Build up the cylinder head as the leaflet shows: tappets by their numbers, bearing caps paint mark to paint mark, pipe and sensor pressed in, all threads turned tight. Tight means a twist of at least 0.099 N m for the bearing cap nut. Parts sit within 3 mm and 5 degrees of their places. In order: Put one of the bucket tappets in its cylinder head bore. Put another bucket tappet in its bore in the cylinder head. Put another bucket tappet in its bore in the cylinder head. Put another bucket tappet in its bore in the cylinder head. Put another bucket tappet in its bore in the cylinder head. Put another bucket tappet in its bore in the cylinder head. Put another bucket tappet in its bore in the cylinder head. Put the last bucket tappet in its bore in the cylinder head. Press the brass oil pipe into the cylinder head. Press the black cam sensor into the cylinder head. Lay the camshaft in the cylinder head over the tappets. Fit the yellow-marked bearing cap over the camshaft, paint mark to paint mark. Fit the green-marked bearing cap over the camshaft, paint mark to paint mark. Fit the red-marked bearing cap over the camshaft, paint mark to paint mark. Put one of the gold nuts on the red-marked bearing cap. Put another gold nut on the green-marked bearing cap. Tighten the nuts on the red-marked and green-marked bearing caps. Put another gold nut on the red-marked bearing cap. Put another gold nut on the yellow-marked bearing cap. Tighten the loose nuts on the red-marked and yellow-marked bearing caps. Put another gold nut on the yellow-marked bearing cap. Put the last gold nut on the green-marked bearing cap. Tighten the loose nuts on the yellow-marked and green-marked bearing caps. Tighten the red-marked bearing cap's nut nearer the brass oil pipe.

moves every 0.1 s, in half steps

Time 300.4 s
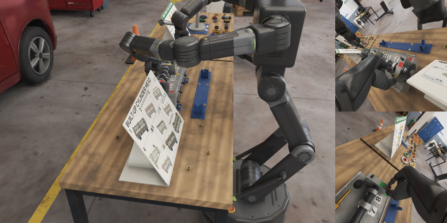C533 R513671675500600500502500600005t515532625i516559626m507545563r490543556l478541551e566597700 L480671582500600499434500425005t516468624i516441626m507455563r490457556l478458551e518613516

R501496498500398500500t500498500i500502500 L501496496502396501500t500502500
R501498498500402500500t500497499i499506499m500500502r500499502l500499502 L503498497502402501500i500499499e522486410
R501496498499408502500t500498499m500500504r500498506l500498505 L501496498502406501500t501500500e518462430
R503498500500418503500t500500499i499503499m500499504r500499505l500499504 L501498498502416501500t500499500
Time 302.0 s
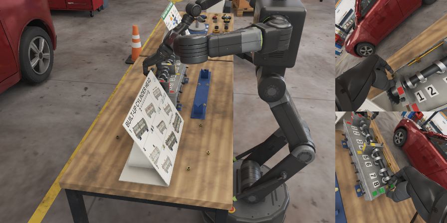C533 R513670674500600500415500447008t515530624i516563626m506544574r490540566l478539559e600596717 L480670581500600500599500486008t515470624i515437626m506457573r490460566l479461559e521603501

R503498497500438500500e484540497 L503500500498438499500e490504528
R503496497500424500500e466538491 L501498498498426499500
R501498496500410500500 L501498498498410499500
R501498496500402500500 L504500498498402499500e488518588
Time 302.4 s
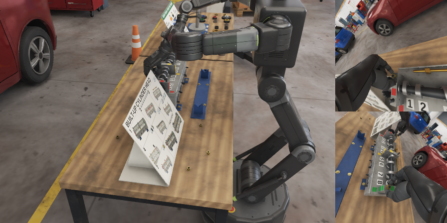C533 R513671674501600500455501411008t515530624i516563626m506544574r490540566l478539560e593604715 L480670581500600500592500540008t515470624i515437626m506457574r490460566l479461559e518606514

R501496496500396500500 L504500498500398500500e492512589
R502496494500394500500 L503498497500396500500e497504590
R504498495500394500500 L504498498498394499500e502484589
R503496497502408501500 L504498498498408499500e505478576
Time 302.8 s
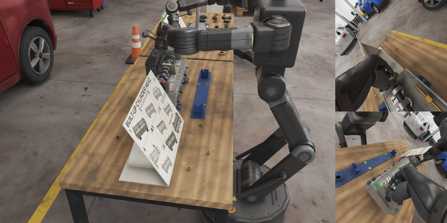C533 R513670674500600499530499405008t515530624i516563626m506544574r490540566l478539560e576606707 L481671581500600500538500592008t515470624i515437626m506457574r490460566l479461559e517606532

R504498498503426500500 L503496500500428500500e505486561
R504498498503454500500 L503496497500456500500
Re482494488 L503496497500482500500
hold
